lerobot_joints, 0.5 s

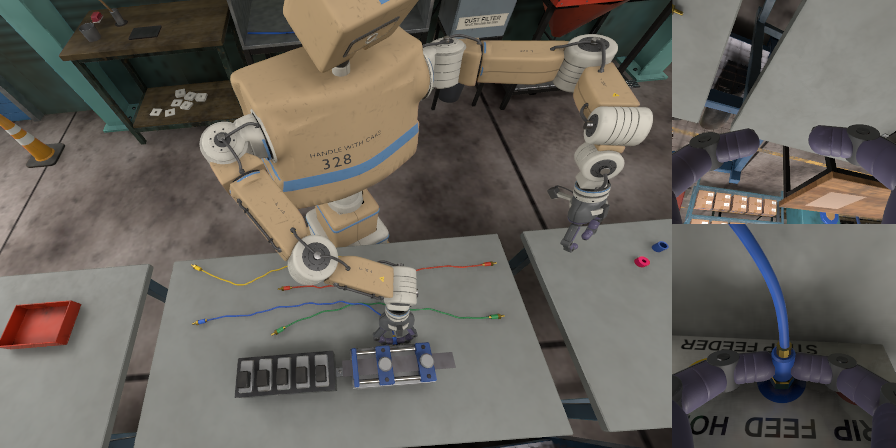R joints 71 -5 -102 51 -66 -30 79, 480 -99 30, 32 -14 -94, 40 92 0, 7, tips 0 -13 129, 0 11 130. L joints 101 51 -97 94 -73 -13 48, 520 383 256, 44 5 -90, -11 99 0, 29, tips 0 23 130, 0 -22 131. Torso joints 522. Base. Camera 555 -267 963, -47 19 -86, 47 88 -6
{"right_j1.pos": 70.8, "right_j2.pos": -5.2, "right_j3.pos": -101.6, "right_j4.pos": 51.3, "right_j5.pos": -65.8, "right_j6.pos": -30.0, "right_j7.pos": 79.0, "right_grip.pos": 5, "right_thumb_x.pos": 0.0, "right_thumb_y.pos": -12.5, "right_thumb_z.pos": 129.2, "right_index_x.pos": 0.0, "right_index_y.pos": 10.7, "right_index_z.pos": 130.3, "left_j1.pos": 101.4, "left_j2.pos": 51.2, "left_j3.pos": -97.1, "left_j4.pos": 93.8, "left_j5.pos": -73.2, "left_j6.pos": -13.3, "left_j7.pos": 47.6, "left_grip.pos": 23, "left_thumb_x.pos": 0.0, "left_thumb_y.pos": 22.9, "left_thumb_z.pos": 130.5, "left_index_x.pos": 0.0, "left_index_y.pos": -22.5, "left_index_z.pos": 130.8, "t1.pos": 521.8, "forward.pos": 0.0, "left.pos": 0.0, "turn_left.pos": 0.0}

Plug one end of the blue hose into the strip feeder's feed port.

{"right_j1.pos": 73.1, "right_j2.pos": -2.8, "right_j3.pos": -99.0, "right_j4.pos": 60.3, "right_j5.pos": -71.8, "right_j6.pos": -32.0, "right_j7.pos": 83.8, "right_grip.pos": 15, "right_thumb_x.pos": 0.0, "right_thumb_y.pos": -19.6, "right_thumb_z.pos": 129.6, "right_index_x.pos": 0.0, "right_index_y.pos": 18.5, "right_index_z.pos": 130.5, "left_j1.pos": 101.3, "left_j2.pos": 51.1, "left_j3.pos": -97.1, "left_j4.pos": 93.6, "left_j5.pos": -73.1, "left_j6.pos": -13.3, "left_j7.pos": 47.5, "left_grip.pos": 23, "left_thumb_x.pos": 0.0, "left_thumb_y.pos": 23.2, "left_thumb_z.pos": 130.7, "left_index_x.pos": 0.0, "left_index_y.pos": -22.6, "left_index_z.pos": 130.7, "t1.pos": 521.8, "forward.pos": 0.1, "left.pos": 0.0, "turn_left.pos": 0.0}
